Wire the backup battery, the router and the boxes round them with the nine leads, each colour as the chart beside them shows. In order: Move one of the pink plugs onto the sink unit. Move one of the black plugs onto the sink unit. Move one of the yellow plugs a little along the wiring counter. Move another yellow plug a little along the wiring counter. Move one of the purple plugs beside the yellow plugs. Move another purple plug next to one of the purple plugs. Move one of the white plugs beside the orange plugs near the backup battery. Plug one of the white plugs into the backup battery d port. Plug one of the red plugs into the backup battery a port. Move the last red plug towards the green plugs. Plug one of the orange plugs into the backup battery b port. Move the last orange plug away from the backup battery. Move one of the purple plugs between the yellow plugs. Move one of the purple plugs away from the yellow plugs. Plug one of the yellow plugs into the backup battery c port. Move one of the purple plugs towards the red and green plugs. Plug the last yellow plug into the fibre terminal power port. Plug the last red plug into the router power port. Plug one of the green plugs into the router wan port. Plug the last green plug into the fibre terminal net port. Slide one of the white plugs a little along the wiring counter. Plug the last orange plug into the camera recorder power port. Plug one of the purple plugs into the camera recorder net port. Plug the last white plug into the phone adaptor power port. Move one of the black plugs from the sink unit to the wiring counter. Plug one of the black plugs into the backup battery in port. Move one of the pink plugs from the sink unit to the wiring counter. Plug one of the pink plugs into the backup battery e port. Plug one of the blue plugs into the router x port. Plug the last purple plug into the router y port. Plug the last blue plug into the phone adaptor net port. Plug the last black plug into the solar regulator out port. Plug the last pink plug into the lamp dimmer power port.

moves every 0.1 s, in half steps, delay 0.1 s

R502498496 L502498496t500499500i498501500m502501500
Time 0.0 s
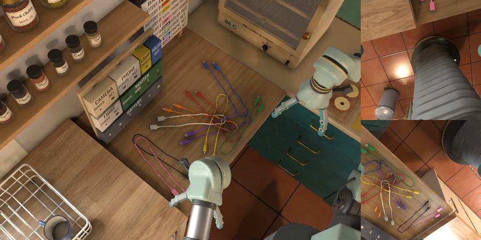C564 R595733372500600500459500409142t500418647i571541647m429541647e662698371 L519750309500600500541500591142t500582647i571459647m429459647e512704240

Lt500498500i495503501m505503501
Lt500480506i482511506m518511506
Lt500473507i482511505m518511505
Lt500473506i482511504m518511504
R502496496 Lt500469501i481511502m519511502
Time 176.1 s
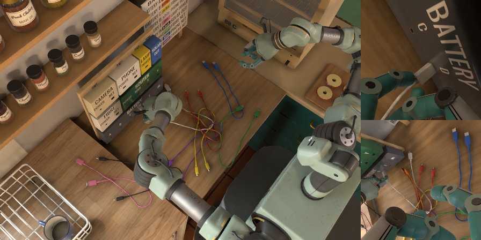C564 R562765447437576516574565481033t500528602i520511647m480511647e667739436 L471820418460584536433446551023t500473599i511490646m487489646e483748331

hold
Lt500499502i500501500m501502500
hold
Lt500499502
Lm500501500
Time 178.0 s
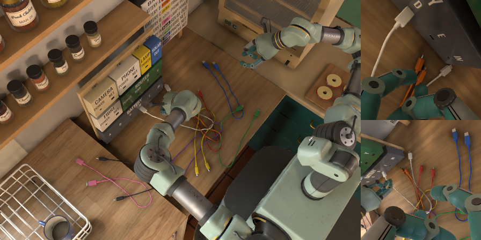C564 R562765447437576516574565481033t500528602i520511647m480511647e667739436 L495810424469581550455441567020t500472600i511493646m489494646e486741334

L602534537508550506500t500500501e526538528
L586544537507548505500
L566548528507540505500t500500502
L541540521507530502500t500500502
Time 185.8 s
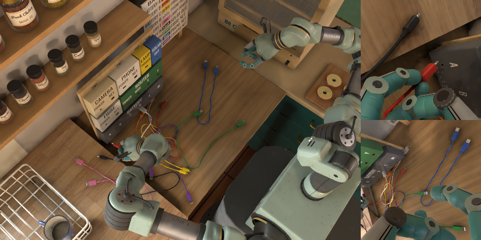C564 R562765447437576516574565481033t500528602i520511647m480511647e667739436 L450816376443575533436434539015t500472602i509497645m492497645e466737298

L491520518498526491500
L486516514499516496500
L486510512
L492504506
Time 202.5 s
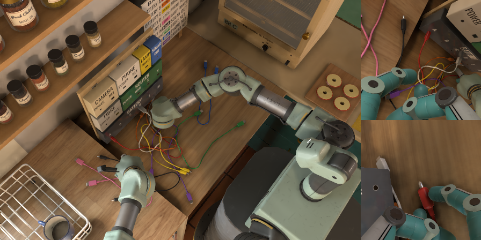C564 R488830432497576564503565424030t500528602i518509646m482509646e551754412 L458785351472576558467436569021t500472601i512493646m488493647e469721250

Ri501505501m501505501
R504502502499500498500i488495497m513495497 Lt500500498
Ri486494496m514494495
Ri488494496 Lt500501498
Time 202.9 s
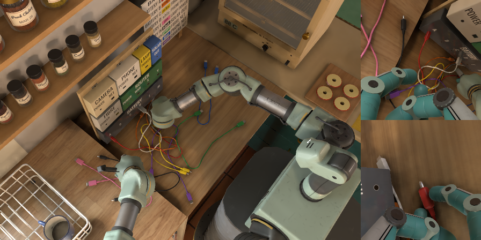C564 R488830433498577564503564424025t500528602i514509646m487508646e551754412 L458785351472577558467436569021t500472601i512493646m488493647e469721250

Ri492498497m507500497
Rm507502498
Rm507503498 Lt500500501
Ri493500498m507502498
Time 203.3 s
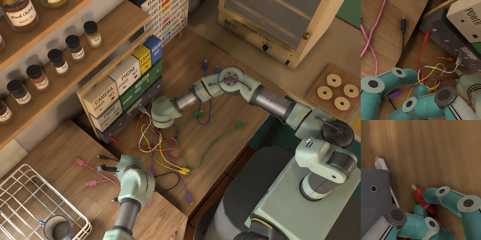C564 R488830433498577564503564423021t500528602i513505646m489507645e551754412 L458785352472577558467436569021t500472600i512493646m488493647e469721250

R504498499 Lt500499502
hold
hold
Lt500500498
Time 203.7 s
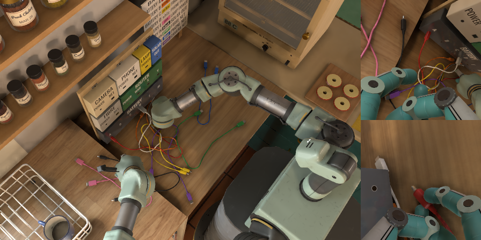C564 R488830433498577564503564423021t500528602i513506646m489508645e551754412 L458785352472577558467436569021t500472602i512493646m488493647e469721250

Lt500501498
hold
hold
R503492500
R504482502 Lt500500501
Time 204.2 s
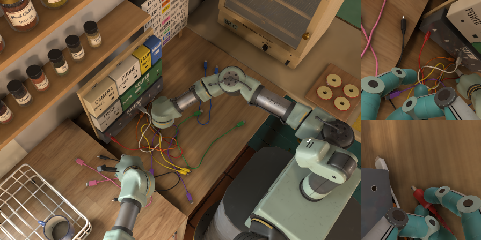C564 R488830433498577564503564423021t500528602i513506646m489508645e551754412 L458785352472577558467436569021t500472600i512493646m488493647e469721250

R505466503500502500500
R508452504501506502500 Lt500499502
R517442496501516502500
R527440485500526500500
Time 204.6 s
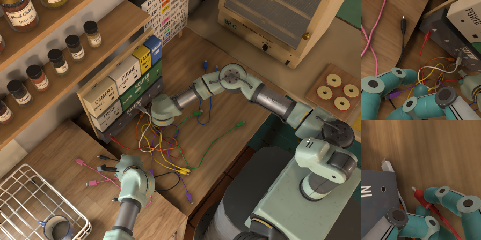C564 R489824433499577564501564423022t500528602i513506646m489509646e551749413 L458785352472577558467436569021t500472602i512493646m488493647e469721250

R538446471500538500500 Lt500500498
R545454460500546500500 Lt500501498
R550464450500550500500
R555474444500552500500
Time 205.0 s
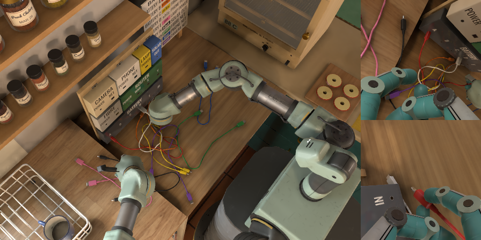C564 R495817427514577563484564425022t500528602i513506646m489509646e550744410 L458785352472577558467436569021t500472600i512493646m488493647e469721249

R556484440500552500500
R558490438500552500500 Lt500500501
R558496438500550500500
R556500440500550500500 Lt500499502
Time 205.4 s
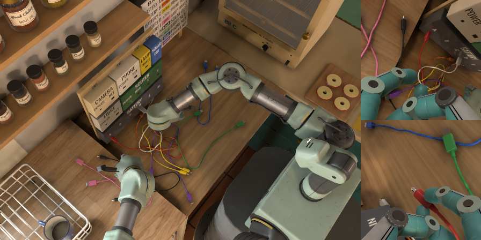C564 R505815418531577557463564433022t500528602i513506646m489509646e548742408 L458785352472577558467436569021t500472601i512493646m488493647e469721250

R558506441500550500500
R559510443500552500500
R562514446500552500500 Lt500500498
R564516449500552500500
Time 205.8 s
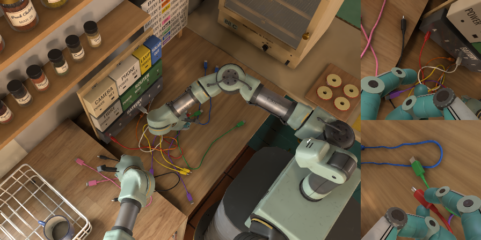C564 R514817408545577546446564446022t500528602i513506646m489509646e547744407 L458785352472577558467436569021t500472602i512493646m488493647e469721250

R565520453499552498500 Lt500501498
R566524458499550498500
R567530465500550500500e520540527
R568534472500550500500e528544534 Lt500500501
